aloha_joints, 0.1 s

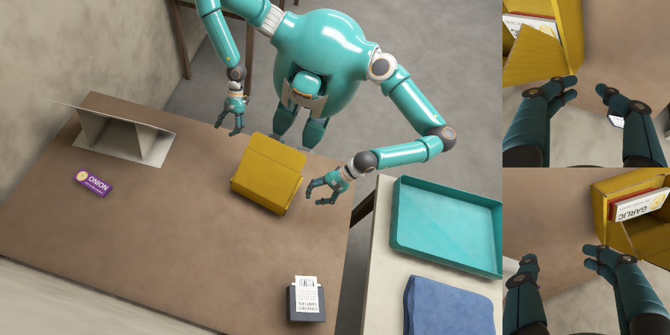R joints 147 65 -146 135 54 -29 35, 443 -177 190, 48 18 -86, 15 95 28, 69, tips 0 -83 142, 12 3 143, -12 3 143. L joints 59 74 -46 112 78 -57 -41, 527 220 154, 42 -37 -83, 10 93 -36, 26, tips 0 22 145, 12 -21 147, -12 -21 146. Torso joints 465. Base. Camera 1024 154 1146, -44 -18 -88, -46 89 5
[1.032, 1.299, -0.796, 1.957, 1.355, -0.993, -0.708, 0.21, 0.000, 0.022, 0.145, 0.012, -0.021, 0.147, -0.012, -0.021, 0.146, 2.559, 1.137, -2.551, 2.354, 0.940, -0.513, 0.610, 0.54, 0.000, -0.083, 0.142, 0.012, 0.003, 0.143, -0.012, 0.003, 0.143, 0.465, 0.000, 0.000, 0.000]

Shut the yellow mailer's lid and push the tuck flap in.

[1.128, 1.193, -0.791, 1.675, 1.610, -1.093, -0.909, 0.21, 0.000, 0.023, 0.146, 0.012, -0.021, 0.147, -0.012, -0.020, 0.146, 2.666, 1.142, -2.507, 2.308, 1.433, -0.555, 0.413, 0.54, 0.000, -0.083, 0.142, 0.012, 0.003, 0.143, -0.012, 0.003, 0.143, 0.464, 0.000, 0.000, 0.000]
